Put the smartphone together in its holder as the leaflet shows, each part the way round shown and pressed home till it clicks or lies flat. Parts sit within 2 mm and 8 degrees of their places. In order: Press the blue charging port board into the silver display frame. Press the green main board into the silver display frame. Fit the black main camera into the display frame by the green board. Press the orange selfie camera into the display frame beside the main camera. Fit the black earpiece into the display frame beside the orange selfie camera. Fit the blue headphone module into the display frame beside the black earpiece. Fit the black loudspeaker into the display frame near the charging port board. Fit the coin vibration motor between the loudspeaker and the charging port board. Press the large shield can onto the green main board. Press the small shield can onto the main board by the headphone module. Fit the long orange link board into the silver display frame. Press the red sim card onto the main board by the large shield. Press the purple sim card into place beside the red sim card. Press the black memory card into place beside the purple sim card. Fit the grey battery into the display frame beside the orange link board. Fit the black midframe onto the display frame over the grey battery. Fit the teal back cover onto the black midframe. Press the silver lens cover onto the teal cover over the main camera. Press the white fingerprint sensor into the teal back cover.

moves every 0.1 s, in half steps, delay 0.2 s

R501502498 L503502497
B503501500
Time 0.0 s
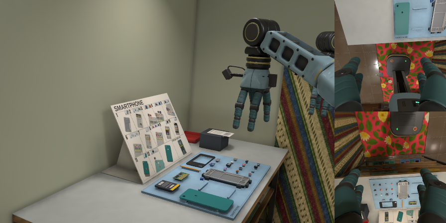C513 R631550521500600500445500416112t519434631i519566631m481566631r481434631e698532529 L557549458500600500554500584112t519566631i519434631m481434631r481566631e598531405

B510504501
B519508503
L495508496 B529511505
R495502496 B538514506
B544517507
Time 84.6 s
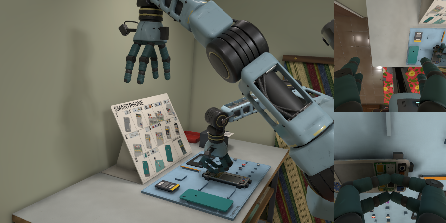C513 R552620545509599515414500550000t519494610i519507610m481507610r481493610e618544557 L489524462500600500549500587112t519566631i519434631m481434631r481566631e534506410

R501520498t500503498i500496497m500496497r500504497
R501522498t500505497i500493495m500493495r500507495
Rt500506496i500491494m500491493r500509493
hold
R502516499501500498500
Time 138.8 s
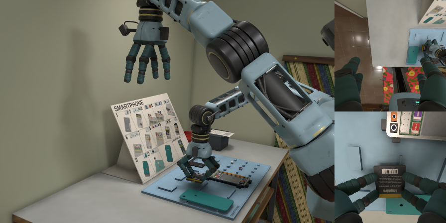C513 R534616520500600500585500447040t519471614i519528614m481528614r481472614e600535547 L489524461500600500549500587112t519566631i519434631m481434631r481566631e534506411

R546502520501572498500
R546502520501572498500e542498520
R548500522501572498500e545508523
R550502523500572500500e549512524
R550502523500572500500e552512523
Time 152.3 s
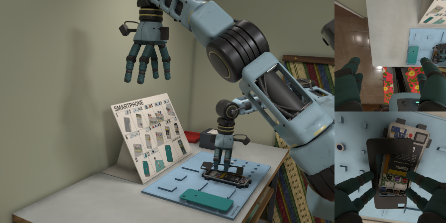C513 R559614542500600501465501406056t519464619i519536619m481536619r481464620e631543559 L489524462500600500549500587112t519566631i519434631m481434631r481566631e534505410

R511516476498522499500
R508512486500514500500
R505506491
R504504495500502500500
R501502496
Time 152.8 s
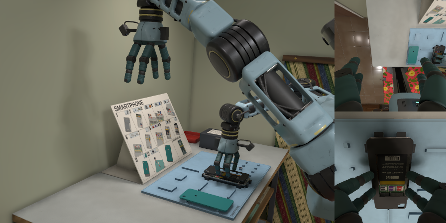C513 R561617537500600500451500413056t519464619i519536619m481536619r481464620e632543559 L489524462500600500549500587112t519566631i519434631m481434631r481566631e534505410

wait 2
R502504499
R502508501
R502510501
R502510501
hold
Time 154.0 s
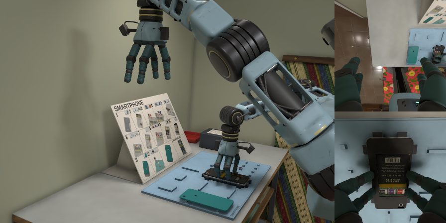C513 R561619537500600500451500413056t519464619i519536619m481536619r481464619e631544559 L489524462500600500549500587112t519566631i519434631m481434631r481566631e534505410

R502524499
hold
R502522501
hold
hold
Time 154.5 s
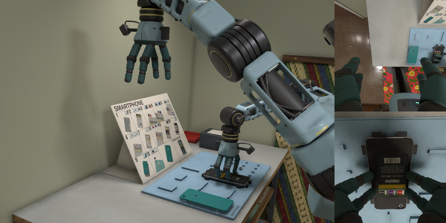C513 R561619537500600500451500413056t519463619i519535619m481535619r481464619e631544559 L489524461500600500549500587112t519566631i519434631m481434631r481566631e534506410

R502514501t500510498i500486497m500486497r500515497
R502504501t500508499i500489498m500489498r500512498
R502500501t500503500i500496500m500496500r500504500
R502496499t500498501i500502501m500502501r500498501
R502492499t500496506i500504506m500504506r500496506
R501488498t500495506i500504506m500504506r500495506
R501484498r500497505
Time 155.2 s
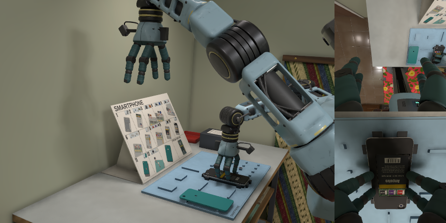C513 R561619537500600500451500413057t519463620i519536620m481536620r481463620e631544559 L489524462500600500549500587112t519566631i519434631m481434631r481566631e534506410

R501482498
R501480498i500501501m500501501
R502480494t500501500i500501500m500501500r500500499
R495486482t500501499
R483492464
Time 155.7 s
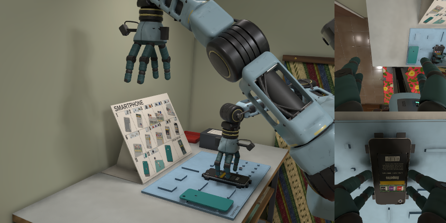C513 R561615537500600500451500413065t519459625i519540625m481540625r481459626e632543559 L489524462500600500549500587112t519566631i519434631m481434631r481566631e534505410

R467500432e439478489
R451504403
R441504379
R434504367
R434506360
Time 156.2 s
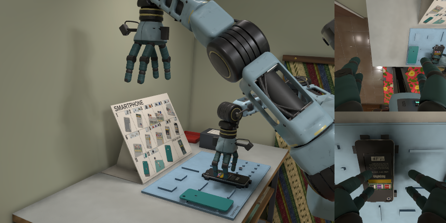C513 R555614526501600500451501413065t519460624i519541625m481541625r481459624e619539556 L489524462500600500549500587112t519566631i519434631m481434631r481566631e534506411

R435506363
R443504378e399492440
R453502397e418492443
R465502426
R477504450
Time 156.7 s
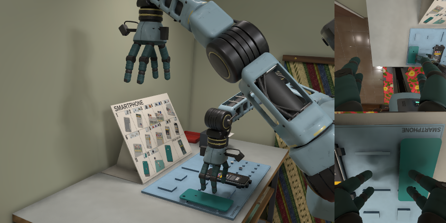C513 R542615500501600501451501413065t519460624i519541625m481541625r481459624e596537545 L489524461500600500549500587112t519566631i519434631m481434631r481566631e534506411

R489502472
hold
hold
hold
hold
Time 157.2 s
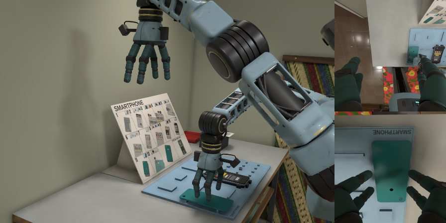C513 R538615491501600500451500413065t519460624i519541625m481541625r481459624e591537541 L489524461500600500549500587112t519566631i519434631m481434631r481566631e534506410

hold
hold
R502504501
hold
hold
R502502501
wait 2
R499512498
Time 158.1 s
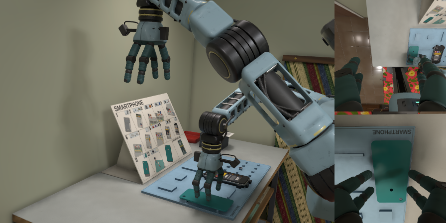C513 R538615492500600500451500413065t519460624i519541625m481541625r481459624e591538541 L489524461500600500549500587112t519566631i519434631m481434631r481566631e534506410

R497522497
R497528497
R497528497
R499522498
R501516498t500504495i500495493m500495493r500505494
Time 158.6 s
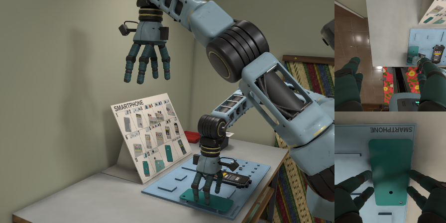C513 R537619491501600500451500413065t519460624i519541625m481541625r481459624e590539541 L489524461500600500549500587112t519566631i519434631m481434631r481566631e534506410

R502512499t500502500i500496500m500496500r500504500
R502512501t500505499i500492499m500491499r500509499
Rt500507498i500488498m500488498r500512498
hold
Rt500507498
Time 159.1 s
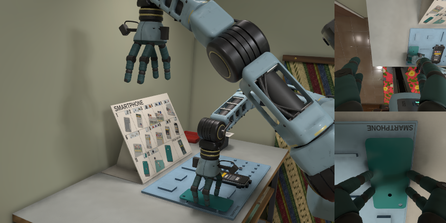C513 R537620491500600500451500413058t519462622i519536623m481536623r481462623e589540540 L489524461500600500549500587112t519566631i519434631m481434631r481566631e534506410

Ri500490498m500490498
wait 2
R502502501
R502494501
R502488501
R502482501
R510476509
